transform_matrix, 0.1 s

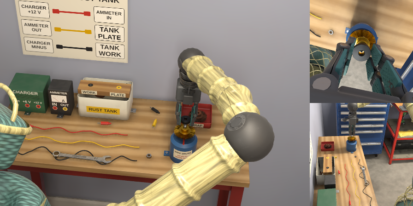R 682 -389 965, 0 1 -100, 12 -99 -1, 33. Camera -654 -541 2111, 76 15 -63, 22 -98 3
matrix: 0.993 0.119 0.004 0.682 0.119 -0.993 0.008 -0.389 0.005 -0.008 -1.000 0.965; gripper: 0.033

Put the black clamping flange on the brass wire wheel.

matrix: 0.993 0.119 0.005 0.683 0.119 -0.993 0.008 -0.389 0.006 -0.008 -1.000 0.960; gripper: 0.023
